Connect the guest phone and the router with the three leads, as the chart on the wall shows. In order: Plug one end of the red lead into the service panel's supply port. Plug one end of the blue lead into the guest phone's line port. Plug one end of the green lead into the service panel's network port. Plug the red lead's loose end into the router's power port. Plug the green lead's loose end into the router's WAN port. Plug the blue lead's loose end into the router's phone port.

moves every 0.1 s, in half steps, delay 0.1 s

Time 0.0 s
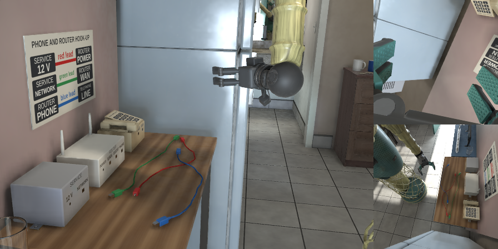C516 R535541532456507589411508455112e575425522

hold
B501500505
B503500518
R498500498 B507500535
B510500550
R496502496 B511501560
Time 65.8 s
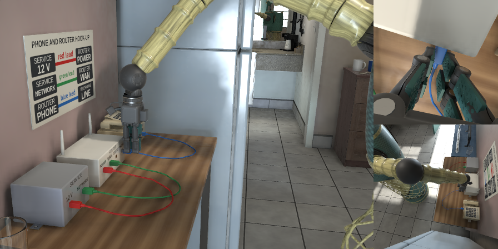C516 R457607551498600501515500599015e535463584

R476500504
R478500502
hold
R480500502
R490500499
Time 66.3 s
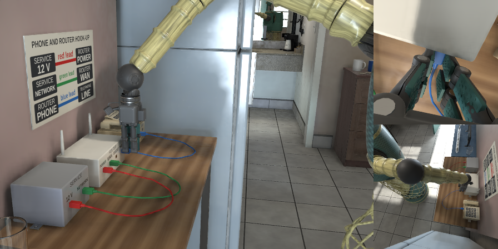C516 R456607551499600501515500599015e535465584

R502500498499500506500e508490505
R504498498e507492507
R504498498e504498504
hold
hold
R502498498500498500512
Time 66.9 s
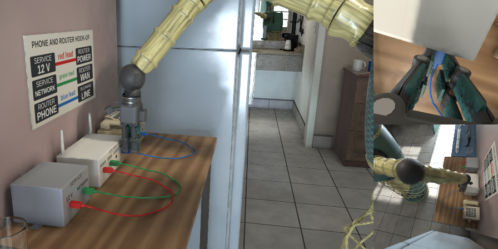C516 R456607551497600500516500599015e535463585

R500498498
hold
hold
hold
hold
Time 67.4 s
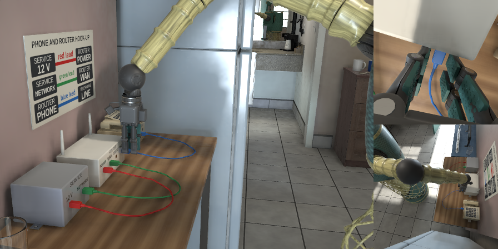C516 R456607551497600500515500599027e536464585

hold
R518476496
R535452489498500504500
R538442463491500513500
R530448435482500522500e541448518
R512462411475500528500e527464511
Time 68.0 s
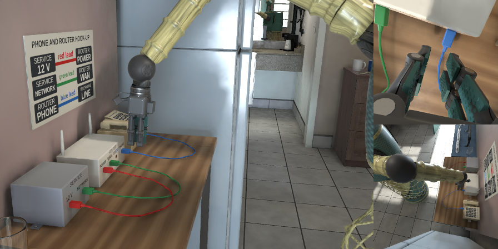C516 R462598546490599496515506599027e541455586

R497476397473500528500e509478493
R490484391476498520500
R486484388481498512500
R486484388487498505500
R486486388492498499500
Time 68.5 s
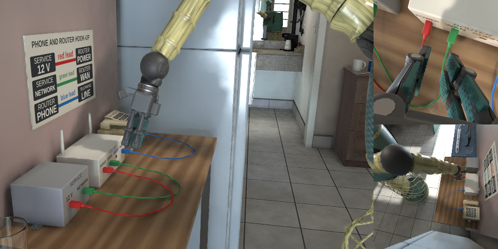C516 R461592518473593476511528595027e542448582

R484488392494498495500e468512451
R484490392494500495500e468516453
R484490394494500495500
R484490390496498496500
R482492392503498492500
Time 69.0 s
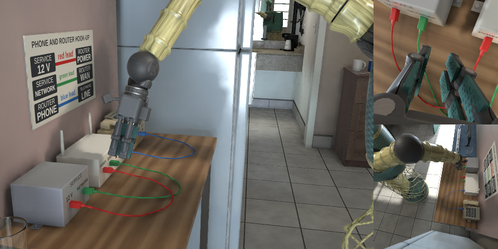C516 R457589489477593472512532594027e534450567

R482494394509500487500e464520414
R477498397522500480500e462526392
R471506403530500477500
R458524416534500477500
R448540437530500481500
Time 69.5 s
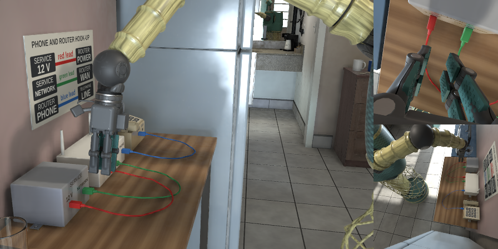C516 R449590460495600492515509599027e522460531

R451548469519500490500
R458542496
R477524506
R494506501
hold
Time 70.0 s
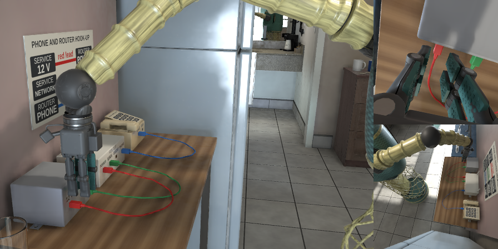C516 R441599456500600500515500599027e517472519

hold
R500500504
hold
R500500504
R500500504
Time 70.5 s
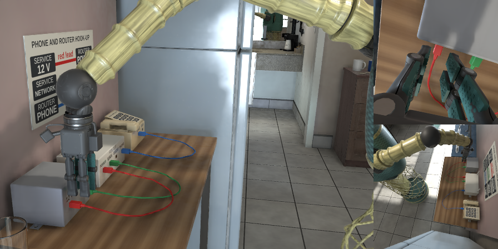C516 R441599456500600500515500599027e517472520

R500500504
R500500502
hold
hold
R500524498e494522503
R500544498
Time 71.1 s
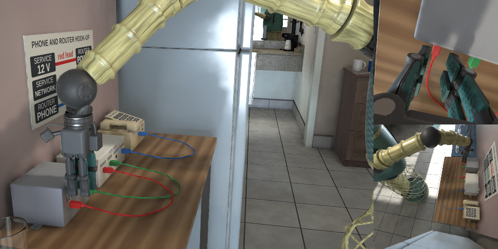C516 R440599457499600500515500599027e516474520

R500546500
R500530500
R502512500500500500500
hold
R500500500
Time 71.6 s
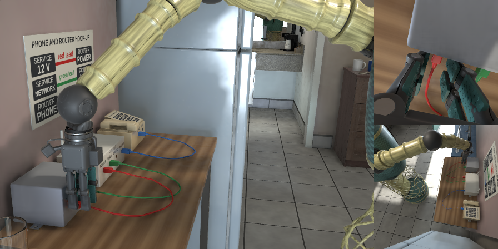C516 R440607456500600500515500599027e515478519

hold
hold
hold
R500498498
R500498496
hold
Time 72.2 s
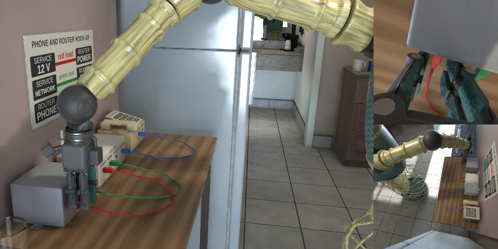C516 R440607456500600500515500599027e515478519

R502500498
hold
hold
R500500500500500500473
hold
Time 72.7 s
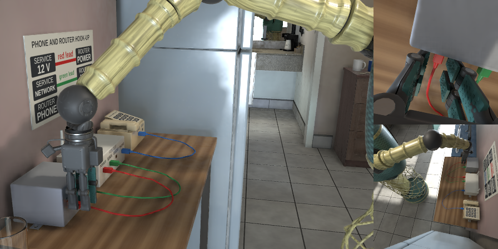C516 R441607456500600500515500599027e515478519

hold
hold
hold
hold
R488500501502500504500
R476502504501500508500
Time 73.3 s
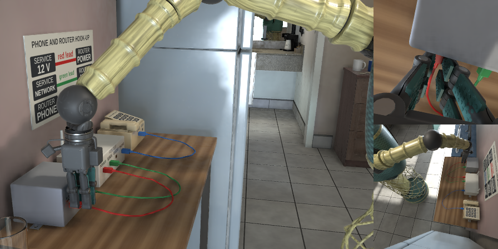C516 R441608456500600500515500599013e515479518

R474502504
hold
hold
R490500501500498504500
R502498500498498500500
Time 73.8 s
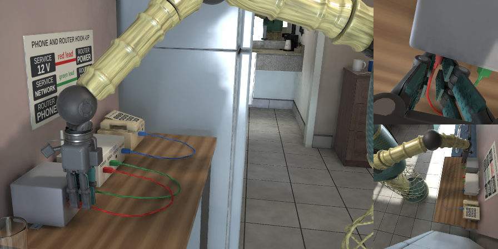C516 R441608456500600501516499599013e515479518

R504498498
hold
R504498498
hold
R504498498500500500514
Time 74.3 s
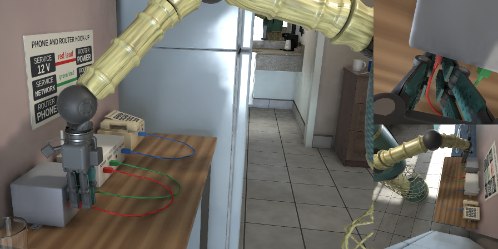C516 R441608456500600500515500599013e515478519

R502498498
hold
R498500500
hold
hold
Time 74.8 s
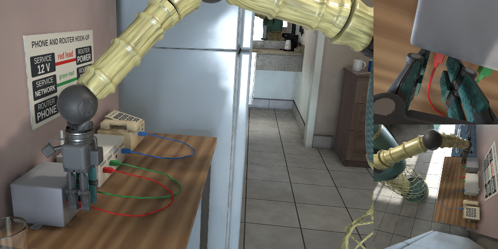C516 R441607456500600500515500599027e515478519

hold
R518478498
R539454494502500502500e517442510
R559434489503500516500
R574428487501500530500
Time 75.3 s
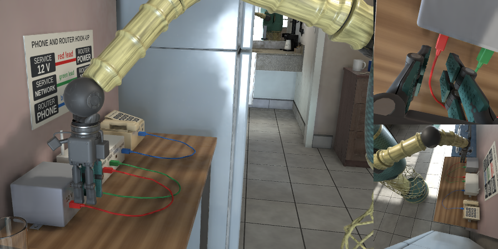C516 R448600455495600500515500599027e519466519

R578428485503500534500
R576432487503500534500e588364416
R561446490503500534500e594386396
R545458492503500532500e594414378
R527474494502500522500e569450404
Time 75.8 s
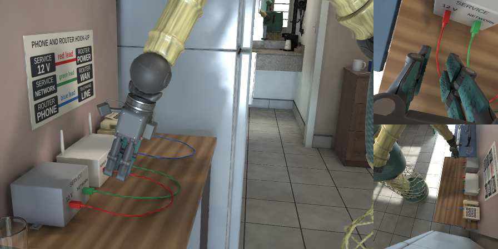C516 R465584452466594502515504599027e538436501

R512490497e530480457
Re505498494
R496502504500500500500
R500500498
hold
